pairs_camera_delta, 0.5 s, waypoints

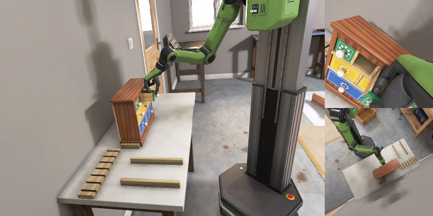R -53 -85 1190, 10 91 40, -99 5 14, 9, tips 15 30 124, 23 54 125, 2 53 124, -10 41 58. Base. Camera 663, -11 -90 -42

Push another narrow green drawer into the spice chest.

position x=+31 y=-20 z=-15 rotation rx=-0.7 ry=+0.2 rz=-0.7 grip=+10 thumb thumb_x=+0 thumb_y=-1 thumb_z=+0 index index_x=+1 index_y=+9 index_z=+1 middle middle_x=+3 middle_y=+11 middle_z=+1 ring ring_x=+0 ring_y=-1 ring_z=+8 | base forward=+0 left=+0 turn_left=+0.0
